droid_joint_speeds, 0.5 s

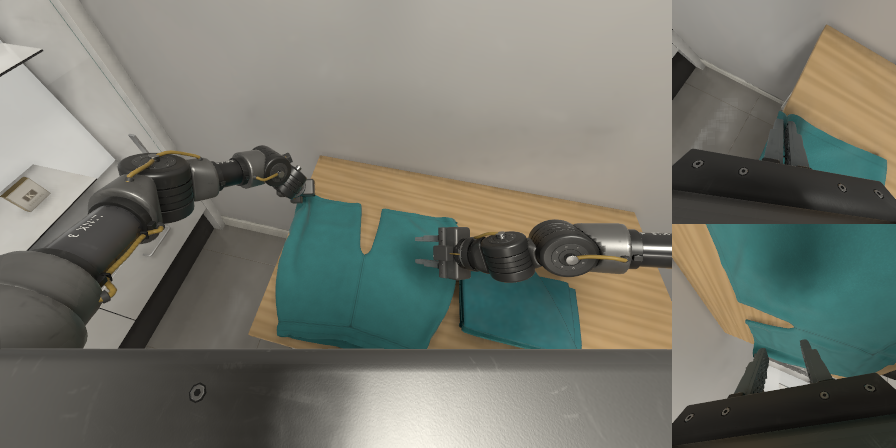R joints 65 61 -110 129 -14 -35 25, 416 -214 159, 44 47 -77, -87 0 -50, 45. L joints 66 11 -100 58 -40 -32 -52, 683 118 55, 51 -3 -86, 0 -100 3, 4. Torso joints 876. Base. Head 0 58. Camera 119 0 757, 53 0 -85, 0 -100 0

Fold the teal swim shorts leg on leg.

[0.00, 0.00, 0.00, 0.00, 0.00, 0.00, 0.00, 0.59, 0.07, 0.11, -0.20, 0.22, 0.37, 0.04, -0.36, 1.00, 0.000, 0.000, 0.000, 0.000, 0.00, 0.00]
